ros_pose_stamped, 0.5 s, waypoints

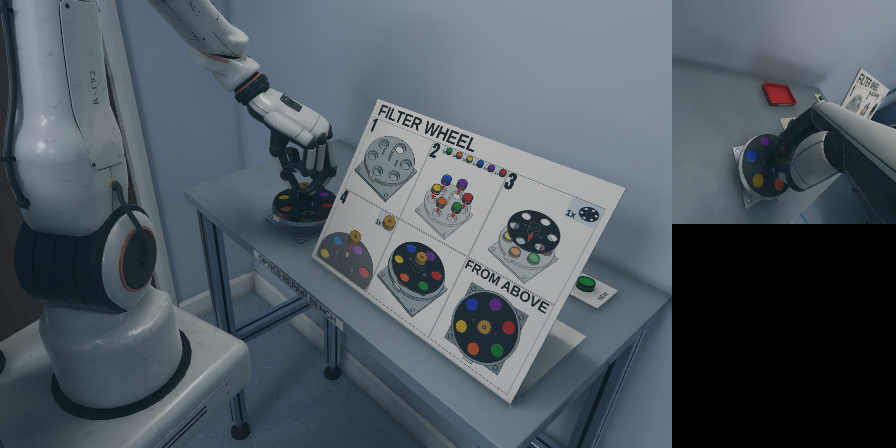R 523 47 947, -1 -1 -100, 44 -90 0, 13, tips 21 48 176, 33 86 177, 8 79 177, -14 57 90, -30 56 81. Base. Camera -191 -490 1408, 71 46 -53, 55 -84 0
pose: {position: {x: 0.5233, y: 0.0475, z: 0.9474}, orientation: {x: 0.974, y: 0.225, z: -0.007, w: 0.001}}
gripper: {position: 0.0134}
thumb: {thumb_x: 0.0212, thumb_y: 0.0480, thumb_z: 0.1759}
index: {index_x: 0.0333, index_y: 0.0865, index_z: 0.1774}
middle: {middle_x: 0.0085, middle_y: 0.0789, middle_z: 0.1765}
ring: {ring_x: -0.0140, ring_y: 0.0571, ring_z: 0.0899}
little: {little_x: -0.0299, little_y: 0.0560, little_z: 0.0810}
base: {forward: 0.0000, left: 0.0000, turn_left: 0.000}

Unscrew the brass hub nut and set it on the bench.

pose: {position: {x: 0.5255, y: 0.0441, z: 0.9474}, orientation: {x: 0.818, y: 0.576, z: -0.001, w: -0.003}}
gripper: {position: 0.0003}
thumb: {thumb_x: 0.0223, thumb_y: 0.0598, thumb_z: 0.1724}
index: {index_x: 0.0322, index_y: 0.0798, index_z: 0.1754}
middle: {middle_x: 0.0085, middle_y: 0.0742, middle_z: 0.1747}
ring: {ring_x: -0.0139, ring_y: 0.0582, ring_z: 0.0832}
little: {little_x: -0.0298, little_y: 0.0577, little_z: 0.0756}
base: {forward: 0.0003, left: -0.0001, turn_left: 0.000}
